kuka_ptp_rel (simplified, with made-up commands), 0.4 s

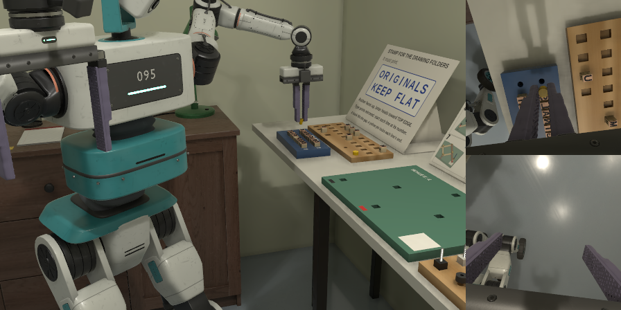R joints 152 52 -131 92 -55 102 -150, 417 -345 287, 0 0 -100, 0 -100 0, 128. L joints 62 140 -83 105 109 -73 -71, 77 641 73, 1 0 -100, 57 82 1, 14. Torso joints 304. Base. Camera 1031 -629 500, -67 67 -33, 71 70 -3

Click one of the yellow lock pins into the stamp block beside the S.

R: PTP_REL {A1 0.06, A2 0.07, A3 -0.01, A4 0.06, A5 -0.01, A6 0.02, A7 0.01}
L: PTP_REL {A1 0.47, A2 -0.02, A3 -1.58, A4 0.08, A5 -0.59, A6 1.13, A7 -0.31}
L: GRIP(0.0)
